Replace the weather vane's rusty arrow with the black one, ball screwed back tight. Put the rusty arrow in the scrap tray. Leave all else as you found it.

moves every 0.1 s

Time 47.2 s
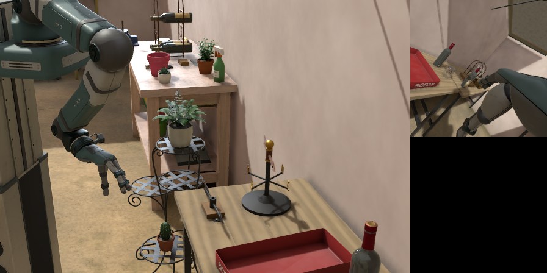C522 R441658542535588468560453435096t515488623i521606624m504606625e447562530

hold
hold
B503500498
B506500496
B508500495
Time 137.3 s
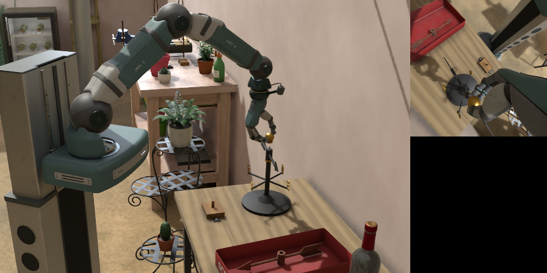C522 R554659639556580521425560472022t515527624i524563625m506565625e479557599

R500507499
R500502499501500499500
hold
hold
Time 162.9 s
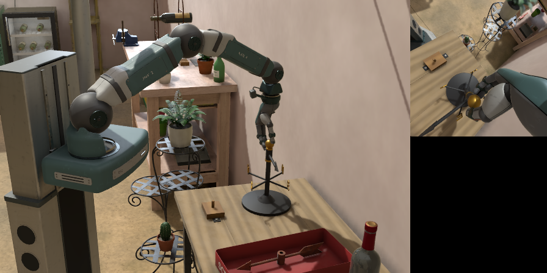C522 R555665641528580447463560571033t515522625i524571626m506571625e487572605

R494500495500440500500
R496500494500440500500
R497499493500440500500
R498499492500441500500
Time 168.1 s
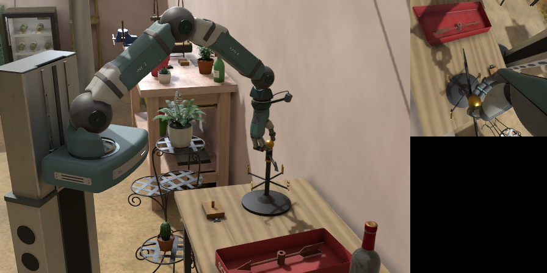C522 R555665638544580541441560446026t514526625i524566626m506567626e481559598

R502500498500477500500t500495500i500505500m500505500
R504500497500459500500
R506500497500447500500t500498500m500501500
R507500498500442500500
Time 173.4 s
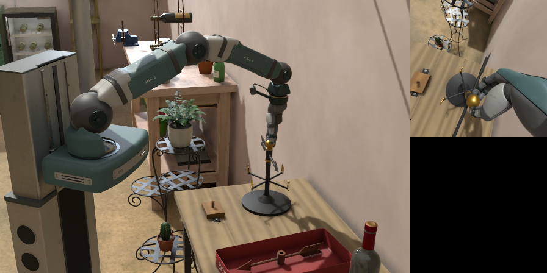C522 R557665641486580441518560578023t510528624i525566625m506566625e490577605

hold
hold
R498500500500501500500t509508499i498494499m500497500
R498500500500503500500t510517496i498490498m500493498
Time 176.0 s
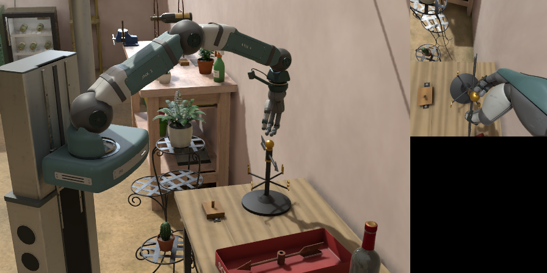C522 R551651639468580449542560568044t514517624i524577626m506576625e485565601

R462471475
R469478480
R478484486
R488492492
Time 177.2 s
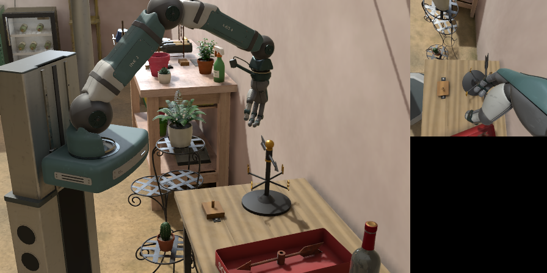C522 R537641630468580449542560568044t515517624i524577626m506576625e473549594

hold
hold
hold
hold
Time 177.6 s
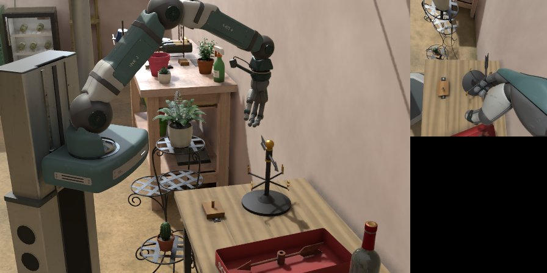C522 R537641630468580449542560568044t515517624i524577626m506576625e473549594

done
